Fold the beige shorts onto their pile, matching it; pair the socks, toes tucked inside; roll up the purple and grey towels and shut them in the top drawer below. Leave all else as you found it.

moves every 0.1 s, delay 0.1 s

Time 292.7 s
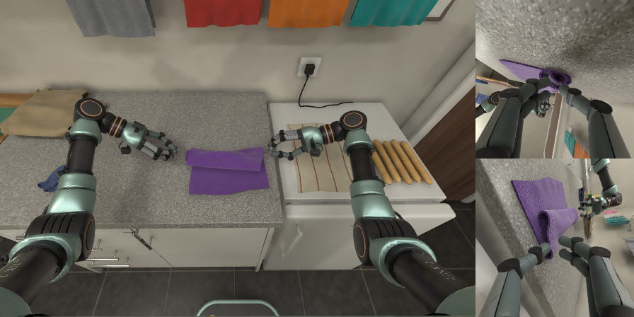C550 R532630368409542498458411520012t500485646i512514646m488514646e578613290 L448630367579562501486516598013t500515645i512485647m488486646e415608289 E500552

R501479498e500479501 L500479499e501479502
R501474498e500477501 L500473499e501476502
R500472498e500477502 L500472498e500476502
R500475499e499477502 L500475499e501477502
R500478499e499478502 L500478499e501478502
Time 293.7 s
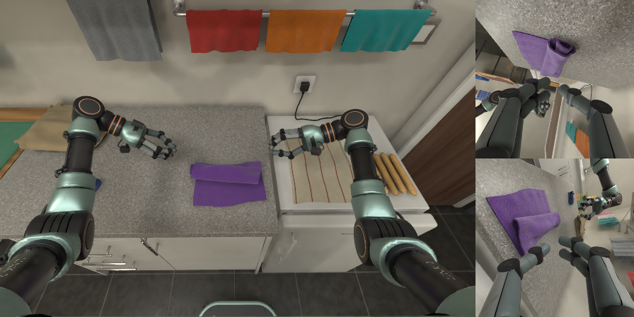C550 R532629368409542498458411520012t500485646i512514646m488514646e579612290 L448629367579562501486516598013t500515645i512485647m488486646e415607289 E500552

R500477499e500477501 L500477499e501477502
R500479499e500478501 L500478499e501477502
R500479498e500478501 L501479499e501478502
R501483498e499478501 L501483499e502479501
R501489499e499483501 L500489498e502484501
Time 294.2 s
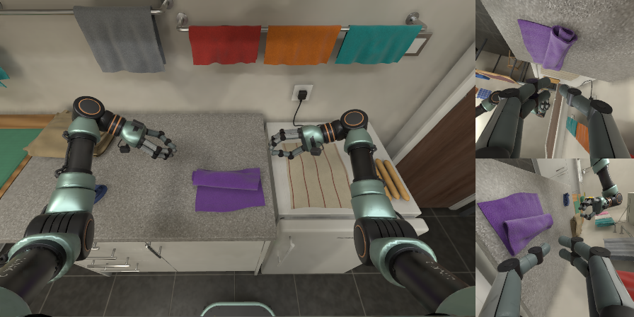C550 R532629368409542498458411520012t500485646i512514646m488514646e579613290 L448629367579562501486516598013t500515645i512485647m488486646e415607289 E500552

L500496498
hold
hold
hold
R500498498
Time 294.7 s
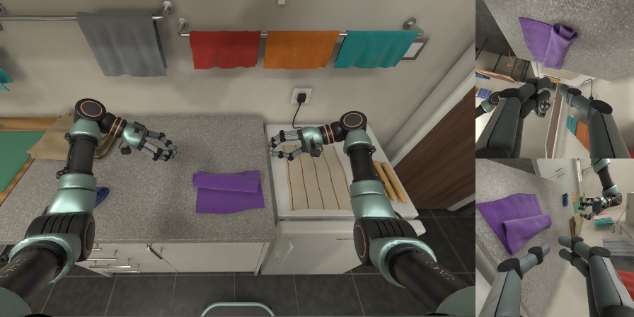C550 R532631368409542498458411520012t500485646i512514646m488514646e578613290 L448631367579562501486516598013t500515645i512485647m488486646e415608289 E500552

B500502500
B502508500
B505518500
B507528500
B509538500
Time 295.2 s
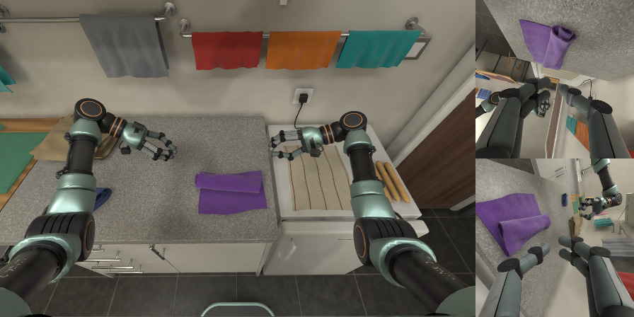C550 R531631369409542498459411520012t500485646i512514646m488514646e576613291 L447630367578562501486516598013t500515645i512485647m488486646e413608289 E500552

B512546500
B514554501
B515560501
B515563500
B517567500
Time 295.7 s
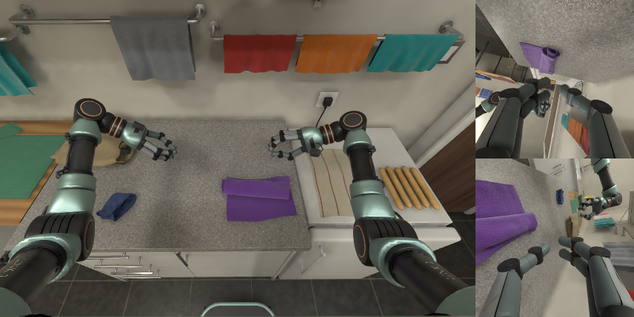C550 R532630368409542498458411520012t500485646i512514646m488514646e578613290 L448630367579562501486516598013t500515645i512485647m488486646e415608289 E500552

B517569500
L499499499 B517569501
B516566501
B516565501
B515560500
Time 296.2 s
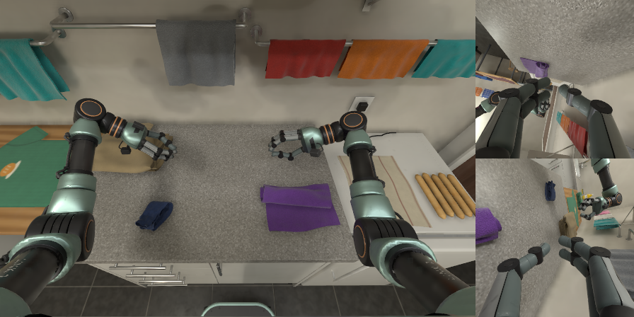C550 R532630368409542498458411520012t500485646i512514646m488514646e579613290 L448631367579562501486516598013t500515645i512485647m488486646e416608289 E500552

B514554500
B512547500
B510538500
B507529500
B505519500
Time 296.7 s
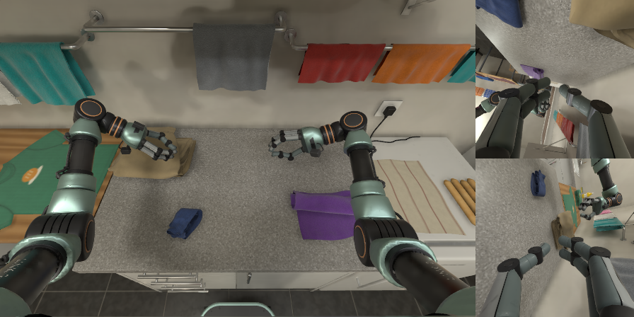C550 R533630368409542498458412520012t500485646i512514646m488514646e580613289 L449631367579561501486516598013t500515645i512485647m488486646e417608288 E500552

B502509500
hold
hold
hold
hold
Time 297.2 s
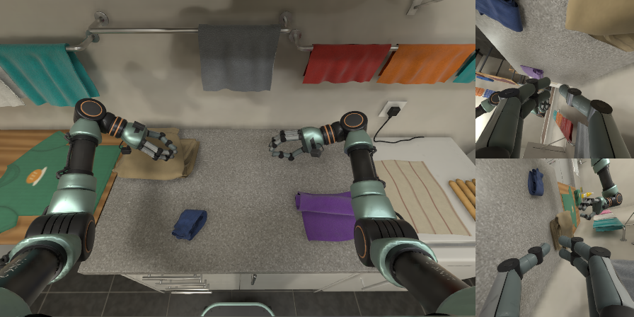C550 R532630368409542498459411520012t500485646i512514646m488514646e578613290 L448630367579562501486516598013t500515645i512485647m488486646e414608289 E500552

hold
hold
hold
hold
hold
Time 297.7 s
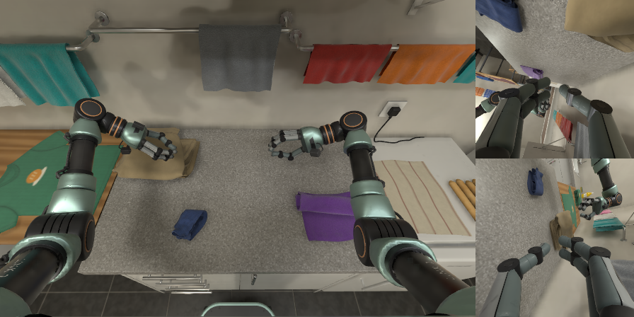C550 R532630368409542498458411520012t500485646i512514646m488514646e579613290 L448630367579562501486516598013t500515645i512485647m488486646e415608289 E500552

hold
E500496
E500482
E500466
E500462
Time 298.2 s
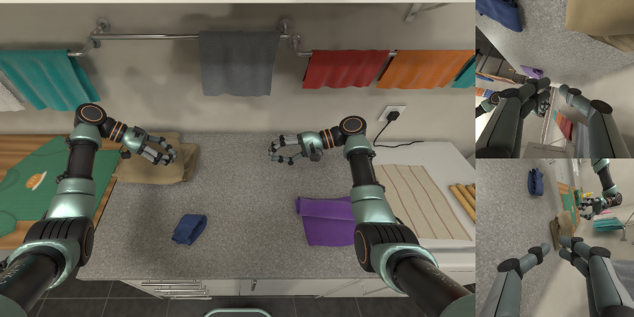C547 R532631368409542498458411520012t500485646i512514646m488514646e579613289 L448631366579562501486516598013t500515645i512485647m488486646e415608288 E500548

hold
hold
hold
hold
hold
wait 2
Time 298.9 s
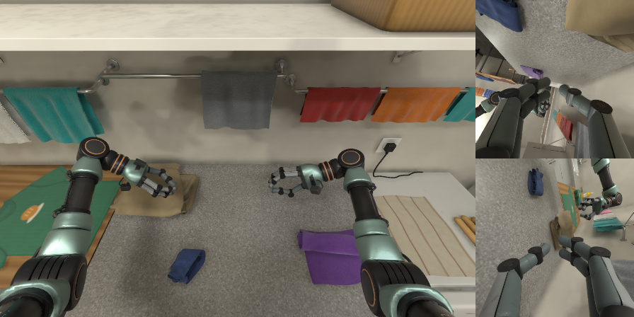C542 R532633366409542498458411520012t500485646i512514646m488514646e578615288 L448633365579562501486516598013t500515645i512485647m488486646e415610287 E500543

R500498499497502500500t500493500i500507500m500507500 L501498499497497499500t500507500i500493500m500493500
R500497500494504501500t500488500i500512500m500512500 L501497500493494499500t500512500i500488500m500488500
R501497501492505502500 L501497501490490498500
R501496502490506502500 L502496502487488497500i500494500
R501496503488508502500 L503496503486487497500
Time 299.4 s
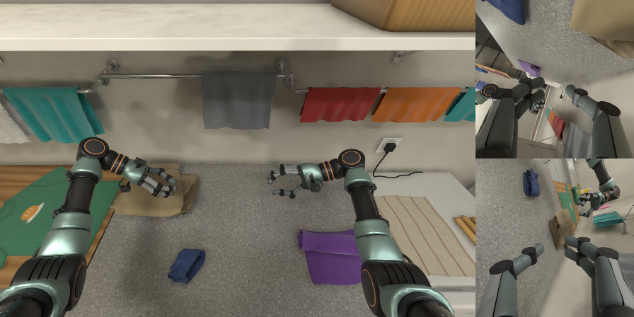C542 R532632367409540500462414533034t500473646i512525646m488525646e579615288 L448632366580560503475530592035t500527645i512475647m488475647e415610286 E500543

R501496503488508502500 L503496503486487497500
R501496502488508502500 L502496502485486497500
R501495502488507502500 L502496502485487497500
R500496502488507502500 L502496502486488496500
R500496502488507503500 L502496502485487496500
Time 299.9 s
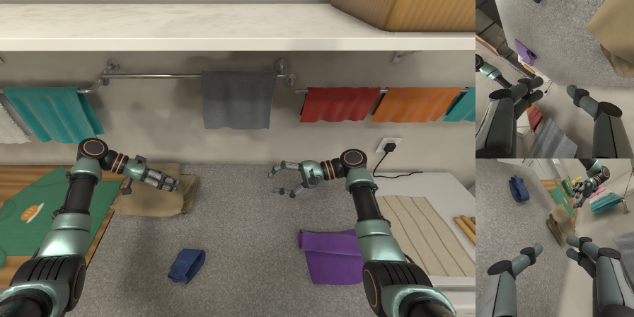C542 R532630369408538504470423556036t500473646i512526646m488526646e579615288 L449630368583556507458554573036t500527645i512474647m488474647e415610286 E500543

R501496502488507503500 L502496502485487496500
R501496502487507503500 L502495502485488496500
R501496502487507503500 L502496502485489496500
R501496502488507503500 L502496503485488496500
R501496503488507503500 L502496503485488495500
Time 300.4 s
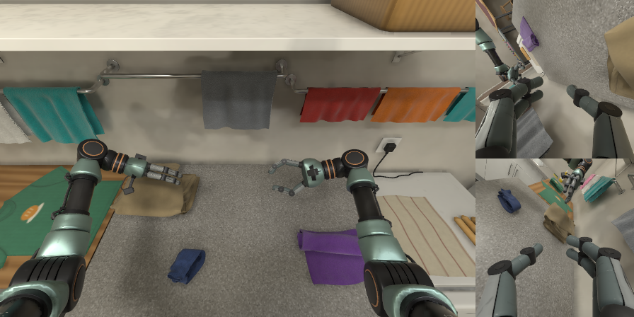C542 R532628371406534507482436575036t500473646i512526646m488526646e580615287 L450628370585552510449574544036t500527645i512474647m488474647e415610286 E500543

R501495502488507503500 L502496502485488495500
R501496502488507503500 L502496502485489496500
R501496502488507503500 L502496502485489496500
R501496502487506503500 L503495502484489495500
R501496502487506504500 L502496502484489494500
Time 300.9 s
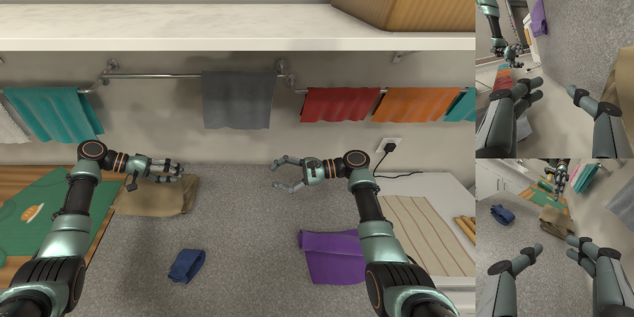C542 R533627373406532511495455589036t500473646i512526646m488526646e581615287 L451627372587548514450586511036t500527645i512474647m488474647e415610286 E500543

R500496502488506504500 L502496502484490494500
R500496502488506503500 L502497502484490495500
R501495502488506503500 L503496502484489495500
R501496502488506504500 L502496502485489494500
R501496502488506504500 L502496502485490494500
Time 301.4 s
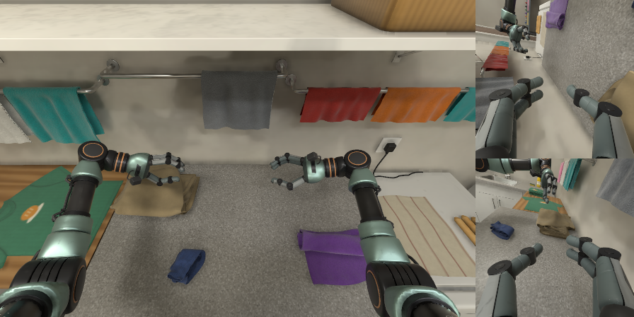C542 R533625375405529515508476597036t500473646i512526646m488526646e581615287 L452625374588543518461589476036t500527645i512474647m488474647e415611285 E500543

R501496502487506504500 L502496502484491494500
R501496502487506504500 L502496502484491494500
R501496502488506505500 L502496502484491494500
R500496502488506505500 L502496502484490494500
R500496502488505504500 L502496502484491493500
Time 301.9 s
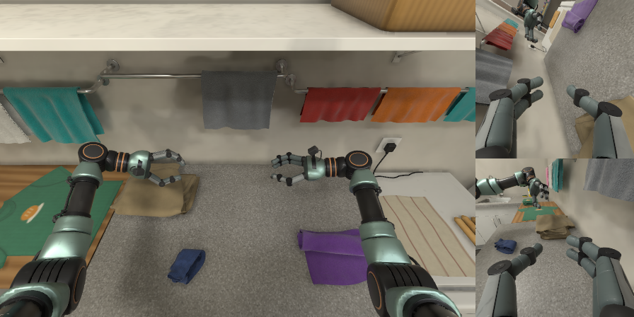C542 R533623377405525519519500598036t500473646i512526646m488526646e581615286 L453624376590539521477581446036t500527645i512474647m488474647e415611285 E500543

R500496502488505504500 L502496502484491493500
R501496502488506505500 L502496502484491494500
R501496502488506505500 L502496502484491494500
R501496502487505505500 L503496502484491493500
R501496502487504505500 L503496502484492492500
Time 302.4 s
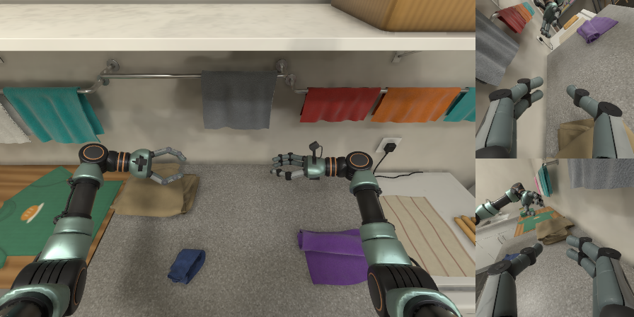C542 R533622379405522523528527592036t500473646i512526646m488526646e581615286 L455622378590534526500561420036t500527645i512474647m488474647e415611285 E500543

R501496502487505505500 L502496502483492492500
R500495502488505505500 L502496502483492493500
R500496502488505505500 L502496502484492493500
R500496502488505505500 L502496502484493492500
R501496502488505506500 L502496502484493492500
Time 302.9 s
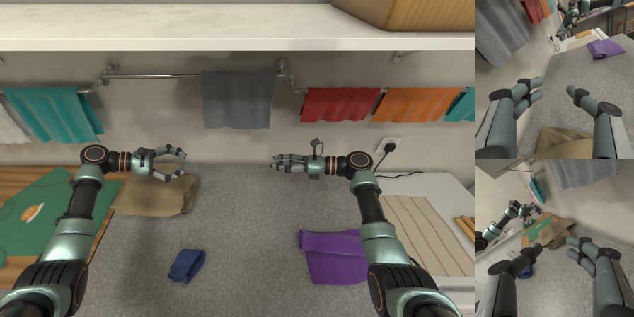C542 R534620381405519526532547582036t500473646i512526646m488526646e581615286 L455620380591530528517535408036t500527645i512474647m488474647e416611285 E500543

R501496502488504506500 L503496502484493492500
R501496502488504505500 L503496502484493493500
R501496502488504505500 L502497502483493492500
R501496502488504506500 L502496502483493492500
R500496502487504507500 L502496502483493491500
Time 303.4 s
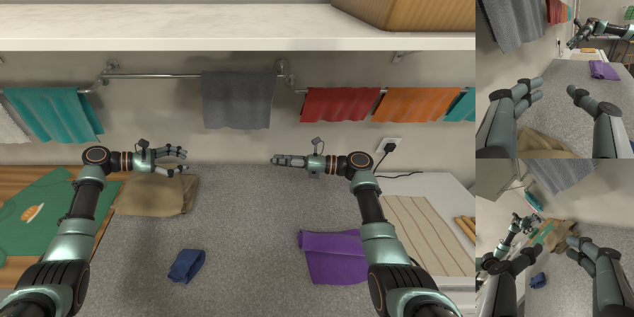C542 R534618383406516529532567567036t500473646i512526646m488526646e581615286 L456619382591526531532503405036t500527645i512474647m488474647e416612285 E500543

R500496502487504506500 L502496502484494491500
R500496502488504506500 L502497502484494492500
R501496502488504506500 L502496502484494492500
R501496502488504506500 L502496502483494492500
R501496502488504506500 L502496502483494491500
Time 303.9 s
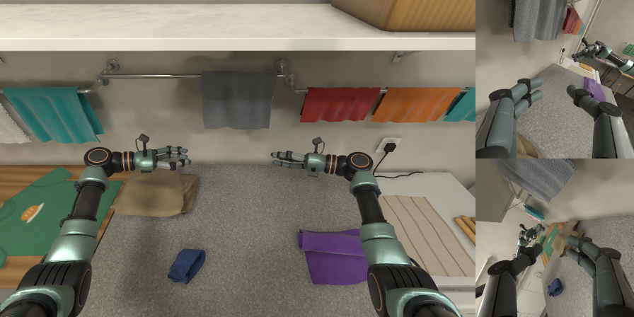C542 R534617385406513533528584547036t500473646i512526646m488526646e581615286 L457617384591521535540470413036t500527645i512474647m488474647e417612285 E500543

R501496502488504506500 L502496502484494491500
R500496502488503506500 L502496502484495491500
R500496502488503507500 L502496502484495491500
R500496502488503507500 L502496502484495490500
R501496502488503507500 L503496502483495490500
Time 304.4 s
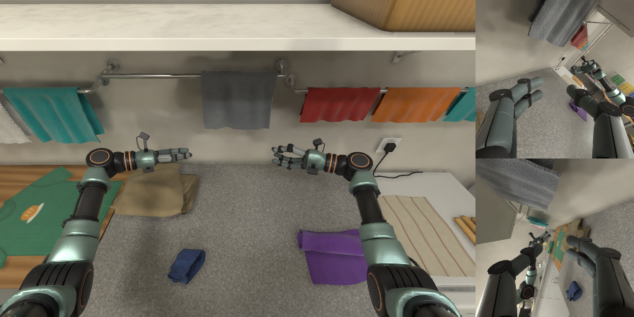C542 R534615387407510536519595525036t500473646i512526646m488526646e581615286 L458616386591516538540439431036t500527645i512474647m488474647e418613284 E500543

R501495502488504507500 L503496502483495490500
R501496502488504507500 L503496502483495491500
R501496501488503506500 L502496501484495491500
R500496501489503507500 L502496502484496490500
R500496502489503507500 L502496502484496490500
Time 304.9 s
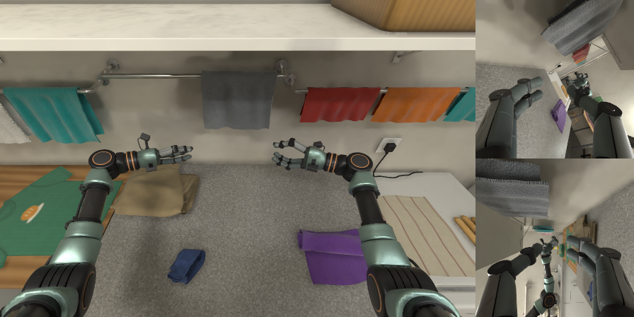C542 R535613388408507540508600503036t500473646i512526646m488526646e581616286 L460614387590512542531415457036t500527645i512474647m488474647e419613284 E500543

R500497502488502507500 L502496502484496490500
R501496503488502507500 L502496502484496490500
R501496502488503508500 L502496502484497489500
R501496502488503508500 L502496502484497489500
R500496502488503507500 L502496502484496490500
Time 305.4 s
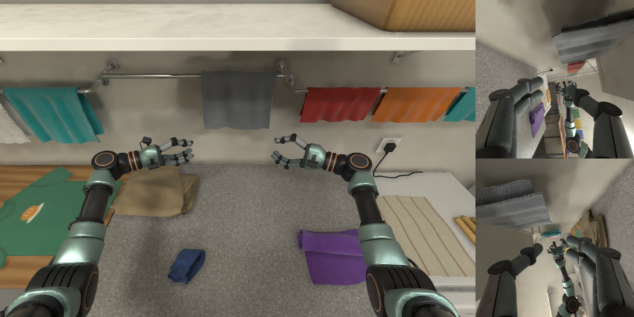C542 R535612390410503543495598481036t500473646i512526646m488526646e581616286 L461613389589507544515402486036t500527645i512474647m488474647e420614284 E500543

R500495502489502507500 L502496502484496490500
R501496501489502508500 L502496501484497489500
R501496502489502508500 L502497502484497489500
R500496502488502508500 L502497502484498489500
R500495502488502508500 L502496502484498489500
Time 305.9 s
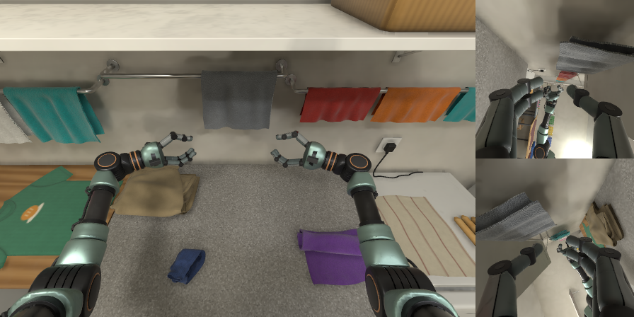C542 R535610392411501546481590461036t500473646i512526646m488526646e580616286 L461611391588504548496401515036t500527645i512474647m488474647e421614284 E500543

R501496502489502508500 L502496502484498489500
R501497501490502507500 L502496502485498489500
R500497500493501505500 L501497500490498493500
L501498499
hold
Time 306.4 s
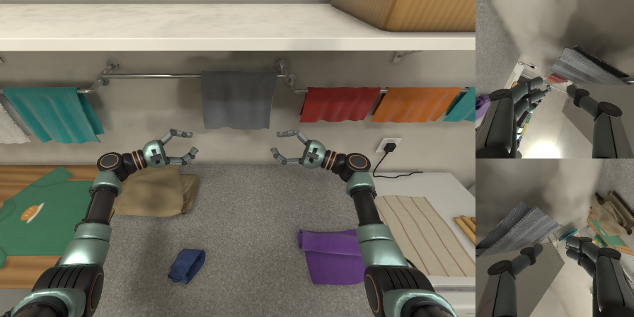C542 R535609393412499548471581449036t500473646i512526646m488526646e580616286 L462610392587501550481408535036t500527645i512474647m488474647e422615284 E500543

L500499499
R500499499500500500500 L500498499499500499500
R500498500496501503500 L501498500494499495500
R500497501491502506500 L502497501488498491500
R501496502489502508500 L502496501485498489500
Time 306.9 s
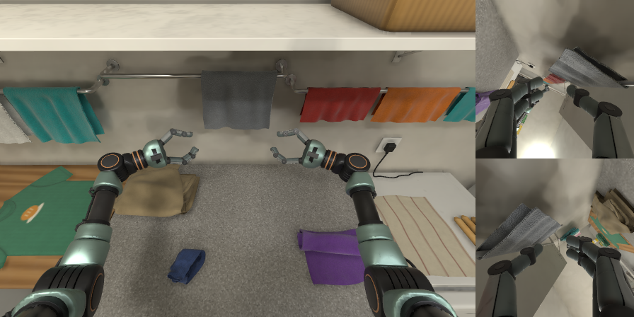C542 R535609394413498549467576445036t500473646i512526646m488526646e580616286 L462610393586500551474413542036t500527645i512474647m488474647e423615284 E500543

R501496502489502509500 L502496502484499488500
R500496502489501509500 L502496502484499488500
R500496502488501509500 L502496502484499488500
R501495502489501509500 L502496502485499488500
R501496502489501508500 L502497502485499488500
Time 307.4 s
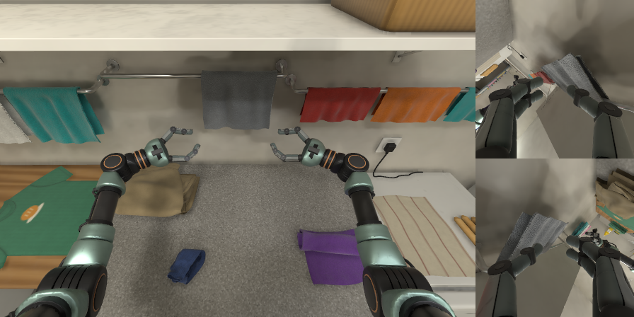C542 R536607396415495552455557431036t500473646i512526646m488526646e579616286 L463608395584496554456436563036t500527645i512474647m488474647e424615284 E500543

R500496502489501508500 L502496502485498488500
R500496502489502508500 L502496501485498488500
R500496501492502507500 L502497501488499491500
R500497500494501505500 L502497500492500493500
L501497500496500496500
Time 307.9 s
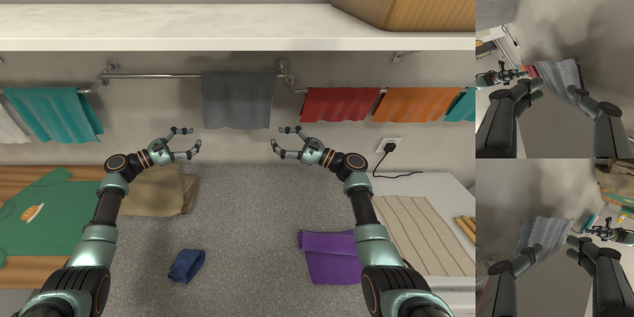C542 R536606397417493555447539424036t500473646i512526646m488526646e578616286 L464607396582493557445461574036t500527645i512474647m488474647e425616284 E500543

R501499499499500501500
hold
hold
R499500501500500500500 L501500501500500500500
R498501505499500501500 L503501504499500500500
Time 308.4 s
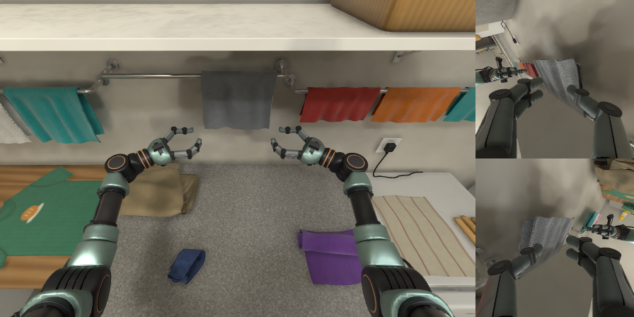C542 R536606398417493555447537424036t500473646i512526646m488526646e578616286 L464607397582493557445463575036t500527645i512474647m488474647e426616284 E500543

R497502509498500501500 L504502509498500499500
R496503511497501502500 L504503512497499498500
R496504512497501502500 L505503513497499498500
R496504512497501502500 L505504512497499498500
R497502512497501502500 L505503512497499498500
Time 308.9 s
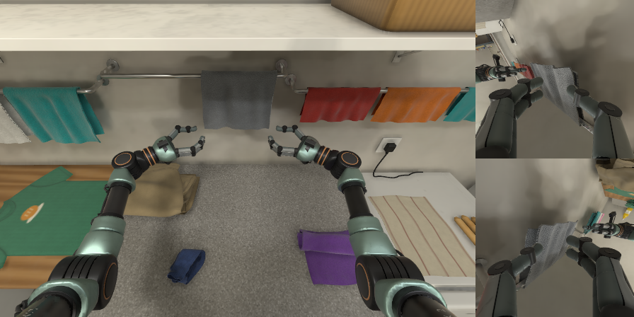C542 R534608404417493556445532423036t500473646i512526646m488526646e576612291 L467609403581493558443468576036t500527645i512474647m488474647e429612290 E500543

R496503511496501502500 L505502512496499498500
R496502511496501503500 L505501512496499497500
R496501512496501503500 L504501513495499497500
R497500513496501503500 L503500513495499497500
R496499513496501503500 L503498513496499497500
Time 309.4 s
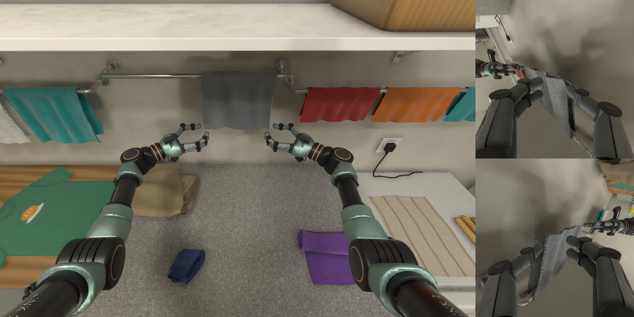C542 R532610411418493557443523421036t500473646i512526646m488526646e573607298 L469611411580493560440477577036t500527645i512474647m488474647e432606297 E500543

R494498510496501502500 L506498510497499497500
R490498506496501502500 L510497506497499498500
R487498501 L513497501498499499500
R486497497 L514497497
R489498496 L512498496
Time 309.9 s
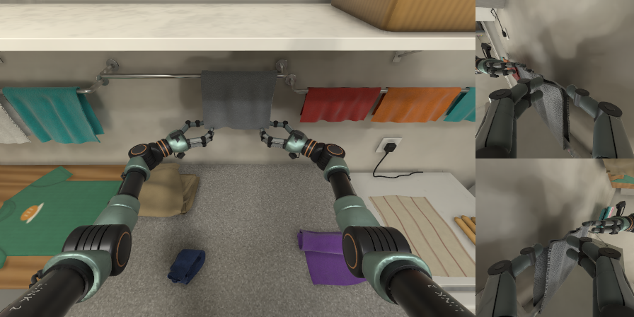C542 R527610414419493559441517421036t500473646i512526646m488526646e569604300 L474610414579493561439482577036t500527645i512474647m488474647e435603299 E500543

R492498496 L509499496
R496498497
R498499498
hold
hold
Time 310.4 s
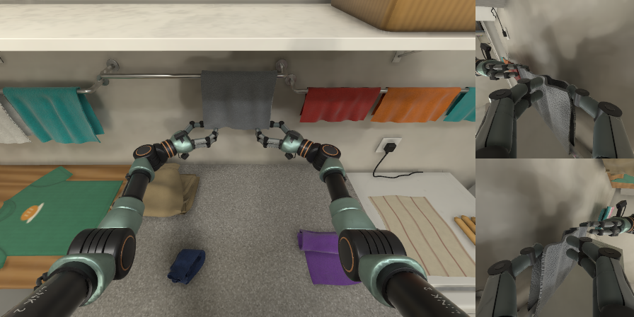C542 R524610414419493559441517421036t500473646i512526646m488526646e568605300 L476610414579493561439482577036t500527645i512474647m488474647e436604299 E500543

hold
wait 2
R500498497 L501498497
hold
L500498498
hold
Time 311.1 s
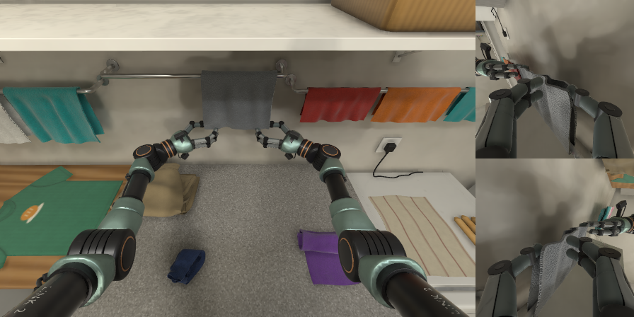C542 R524610414419493559441518421036t500473646i512526646m488526646e568606299 L476610414579493561439482577036t500527645i512474647m488474647e436605298 E500543

L500498498
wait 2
R501497498t500505500i500496500m500495500 L499497497t500495500i500505500m500505500
R502496497 L498497497
R503496496t500505500i500496500m500495500 L497496496t500495500i500505500m500505500
R503497496t500505500i500496500m500495500 L498496496t500495500i500505500m500505500
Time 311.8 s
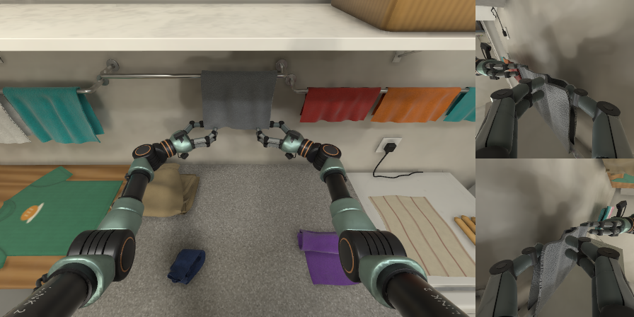C542 R525609413419493559441517421028t500477646i512523646m488522646e568606299 L476609414579493561439482577028t500523645i512478647m488478647e436605298 E500543

R502496497t500505500i500496500m500495500 L498496496t500495500i500505500m500505500
R502496497t500505500i500496500m500495500 L498496497t500495500i500505500m500505500
R502496496t500505500i500496500m500495500 L498496497t500495500i500505500m500505500
R502496496t500505500i500496500m500495500 L498497497t500495500i500505500m500505500
R502497498t500505500i500496500m500495500 L498497498t500495500i500505500m500505500
